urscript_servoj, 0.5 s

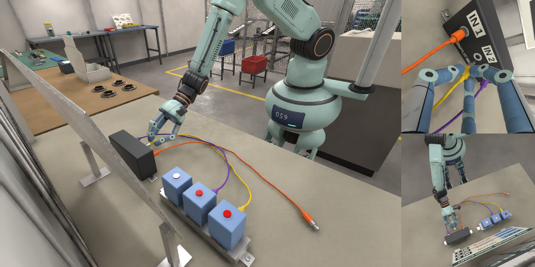R joints 26 44 104 -42 -36 82, 634 -214 55, 83 1 -55, 29 -86 42, 11, tips 0 -15 146, 9 5 145, -12 9 146. Torso joints 292. Base. Camera 914 287 432, -59 -59 -55, -69 72 -4
servoj([0.4469, 0.7710, 1.8203, -0.7250, -0.6356, 1.4366])
rq_move(235)
set_thumb([0.000, -0.015, 0.146])
set_index([0.009, 0.005, 0.145])
set_middle([-0.012, 0.009, 0.146])
set_torso([0.292])
set_base([0.000, 0.000, 0.0000])

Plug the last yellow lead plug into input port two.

servoj([0.4271, 0.7819, 1.7760, -0.7175, -0.5879, 1.4660])
rq_move(255)
set_thumb([0.000, -0.012, 0.145])
set_middle([-0.008, 0.004, 0.144])
